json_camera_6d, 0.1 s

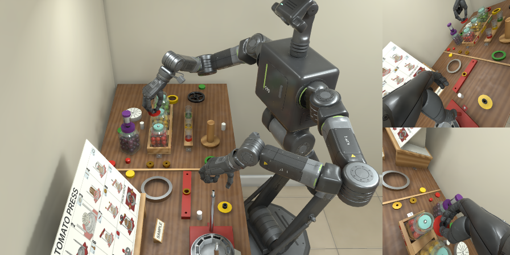R -159 -79 1689, -1 77 63, -86 32 -41, 10, tips 15 33 124, 24 57 125, 7 59 125, -10 42 56, -22 42 51. L 89 184 1337, -1 77 63, 91 27 -32, 60, tips 15 -9 124, 24 -85 125, 6 -85 125, -10 -40 66, -21 -39 59. Base. Camera 1191, 0 -78 -63
{"right": {"position": [-0.159, -0.079, 1.689], "rotation": [0.517, 0.547, -0.658, -0.856, 0.321, -0.406], "gripper": 0.010, "thumb": [0.015, 0.033, 0.124], "index": [0.024, 0.057, 0.125], "middle": [0.007, 0.059, 0.125], "ring": [-0.010, 0.042, 0.056], "little": [-0.022, 0.042, 0.051]}, "left": {"position": [0.089, 0.184, 1.337], "rotation": [0.423, -0.572, 0.703, 0.906, 0.272, -0.324], "gripper": 0.060, "thumb": [0.015, -0.009, 0.124], "index": [0.024, -0.085, 0.125], "middle": [0.006, -0.085, 0.125], "ring": [-0.010, -0.040, 0.066], "little": [-0.021, -0.039, 0.059]}, "base": [0.000, 0.000, 0.000]}

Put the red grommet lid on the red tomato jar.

{"right": {"position": [-0.144, -0.052, 1.674], "rotation": [0.618, 0.498, -0.609, -0.786, 0.387, -0.481], "gripper": 0.000, "thumb": [0.016, 0.046, 0.120], "index": [0.022, 0.051, 0.122], "middle": [0.006, 0.053, 0.123], "ring": [-0.010, 0.042, 0.056], "little": [-0.021, 0.041, 0.051]}, "left": {"position": [0.089, 0.184, 1.337], "rotation": [0.423, -0.573, 0.702, 0.906, 0.272, -0.324], "gripper": 0.060, "thumb": [0.015, -0.009, 0.124], "index": [0.024, -0.085, 0.125], "middle": [0.006, -0.084, 0.125], "ring": [-0.010, -0.040, 0.065], "little": [-0.021, -0.039, 0.059]}, "base": [0.000, 0.000, 0.000]}
